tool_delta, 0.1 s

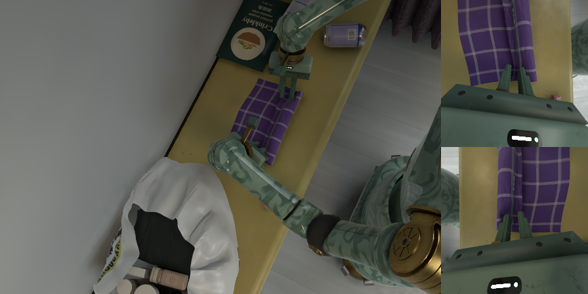R 5 1198 536, -13 88 -45, -98 -3 21, 16. L -81 1199 377, 30 89 35, 72 3 -70, 16. Base. Camera 1890, -15 94 30, 99 15 0

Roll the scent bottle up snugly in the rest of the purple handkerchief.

R515498479498502503495 L516501480502502497497 B500500500
